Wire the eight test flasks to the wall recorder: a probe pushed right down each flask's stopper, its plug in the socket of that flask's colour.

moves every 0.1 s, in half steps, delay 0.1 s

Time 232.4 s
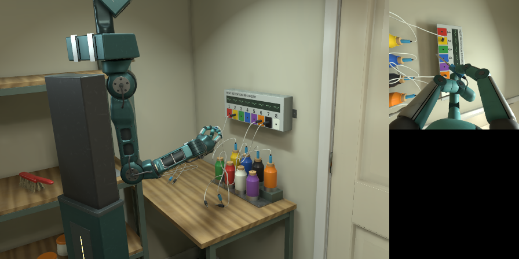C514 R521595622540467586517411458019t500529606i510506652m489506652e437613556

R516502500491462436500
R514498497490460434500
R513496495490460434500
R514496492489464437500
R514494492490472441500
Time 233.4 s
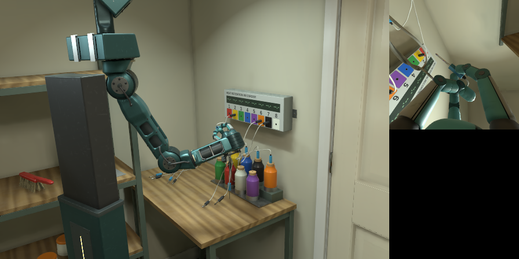C514 R527593619464487593438429466019t500529606i510506652m489506652e473604557

R514488492486500451500
R512488493479500452500
R509488492475498452500
R508488493471496450500
R506486494472494447500
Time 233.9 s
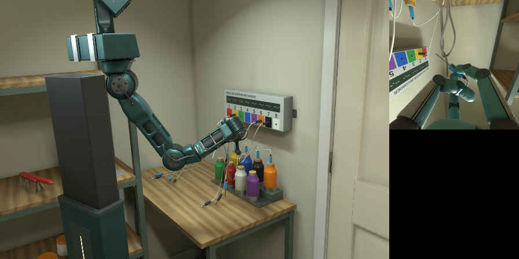C514 R530591617464523591412458476019t500529606i510506652m489506652e477601558

R504484495469490446500
R504484495466490445500
R504486495461492448500
R504490495460498454500
R506492494457502460500
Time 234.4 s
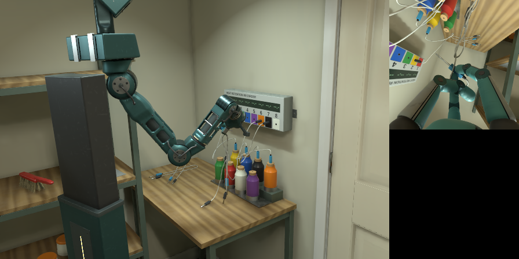C514 R532589615480565573403496477019t500529606i510506652m489506652e481598562

R506494494455506466500
R506494494455508470500
R505494493455510473500
R504494491454512476500
R504494491455516482500
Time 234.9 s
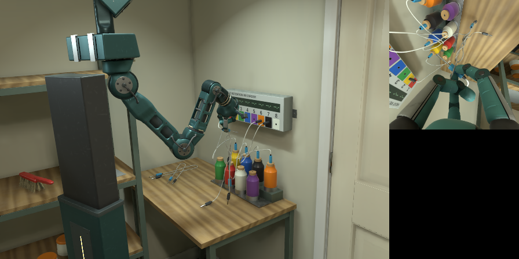C514 R534589611506592540403514483019t500529606i510506652m489506652e483595574

R502494487461520488500
R499494487469522490500
R498494488477520492500
R497496490484516496500
R499498494492510498500
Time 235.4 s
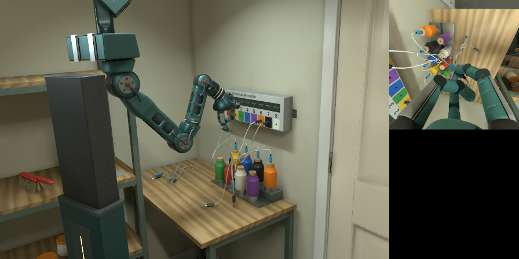C514 R535587608518598512402519495019t500529606i510506652m489506652e481593584

hold
hold
hold
hold
hold
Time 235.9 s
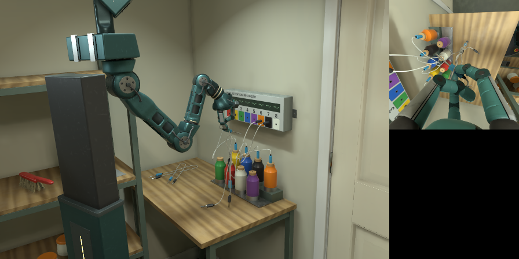C514 R535587607519598511402519497019t500529606i510506652m489506652e480593585

hold
hold
hold
hold
hold
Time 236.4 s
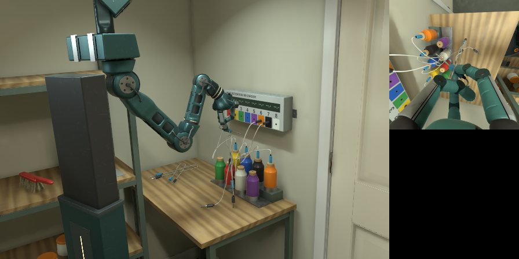C514 R535587607519598511402519497019t500529606i510506652m489506652e481593585

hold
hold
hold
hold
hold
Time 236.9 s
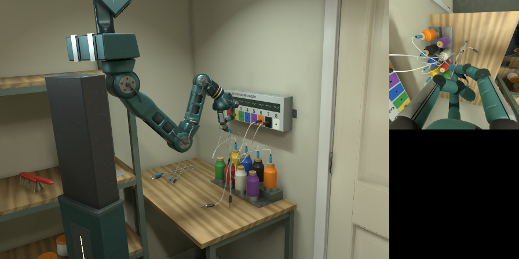C514 R535587607519598511402519497019t500529606i510506652m489506652e481593585

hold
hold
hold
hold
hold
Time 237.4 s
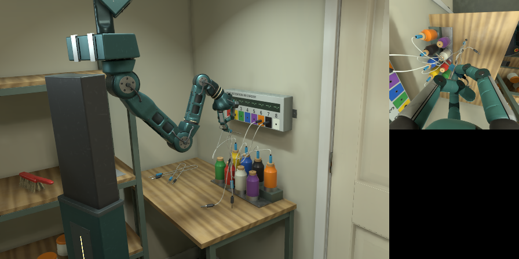C514 R535587607519598511402519497019t500529606i510506652m489506652e481593585

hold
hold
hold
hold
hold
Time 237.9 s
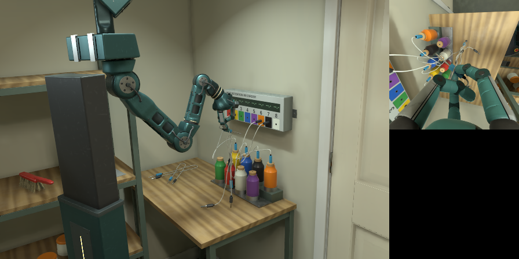C514 R535587607519598511402519497019t500529606i510506652m489506652e481593585

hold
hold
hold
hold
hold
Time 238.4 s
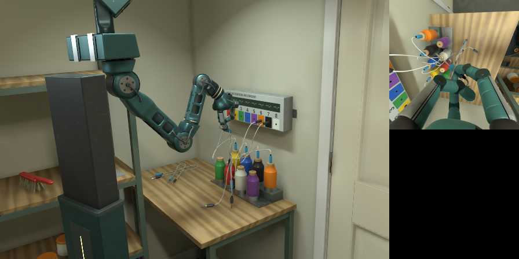C514 R535587607519598511402519497019t500529606i510506652m489506652e481593585

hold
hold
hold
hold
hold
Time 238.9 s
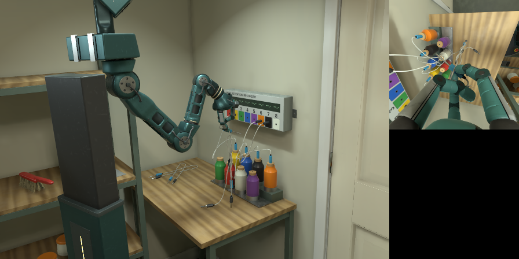C514 R535587607519598511402519497019t500529606i510506652m489506652e481593585

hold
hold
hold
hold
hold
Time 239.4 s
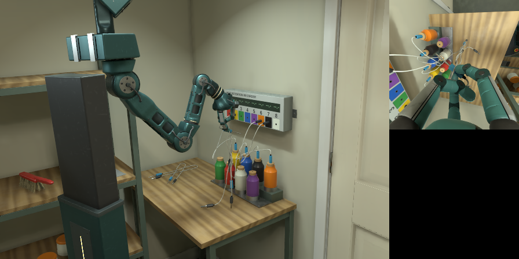C514 R535587607519598511402519497019t500529606i510506652m489506652e481593585

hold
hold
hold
R494498506510502501500
R488498511524504502500
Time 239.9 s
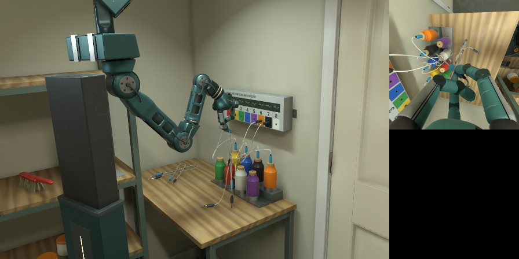C514 R534587608518597514402519498019t500529606i510506652m489506652e480593584

R481496515538506506500
R472494520547508510500
R465490523554510513500
R457488525557512518500
R451488528555512524500
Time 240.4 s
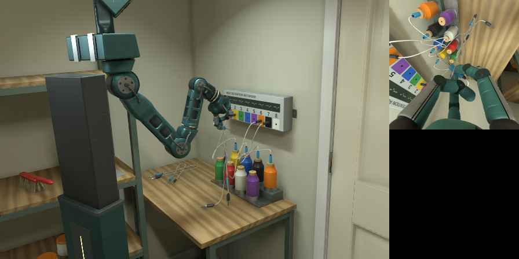C514 R526585615513584552401507512019t500529606i510506652m489506652e477598576

R449488527553512527500
R446490526551514533500
R446496526547516538500
R449512527540518542500
R451530528531522547500
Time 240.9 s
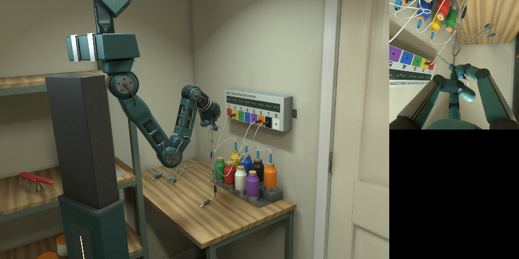C514 R512584623502555583407470522019t500529606i510506652m489506652e467605569

R460556527521528548500
R472578528512532546500
R485592527507534544500
R497594527504538539500
R513584527502542536500
